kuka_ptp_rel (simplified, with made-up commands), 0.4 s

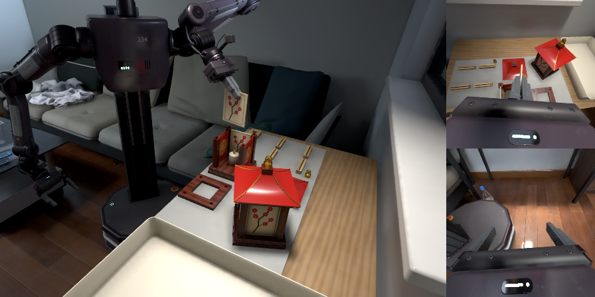R joints -43 48 -28 61 3 53 -166, 102 -365 523, 58 58 -57, 71 -70 0, 110. L joints 140 41 -122 125 -84 -16 14, 521 244 1071, 67 33 -67, 44 -90 1, 2. Torso joints 663. Base. Camera 1232 -169 1338, -77 40 -50, 44 90 5

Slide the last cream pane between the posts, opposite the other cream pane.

R: PTP_REL {A1 0.31, A2 -0.19, A3 -0.20, A4 -0.32, A5 -0.06, A6 0.00, A7 -0.13}
L: PTP_REL {A1 2.17, A2 -20.33, A3 -7.03, A4 -4.53, A5 4.18, A6 9.12, A7 19.08}
L: GRIP(0.0)
SET_torso({t1 1.7})
